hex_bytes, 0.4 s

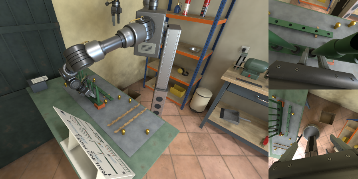R -143 203 1223, 0 100 0, 21 0 98, 110. L -277 634 757, 39 82 41, 72 0 -70, 29. Base. Camera 710, 3 60 80, 100 -6 0

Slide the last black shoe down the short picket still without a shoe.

8008008008008008000007B48008707FB80A80198F800800800
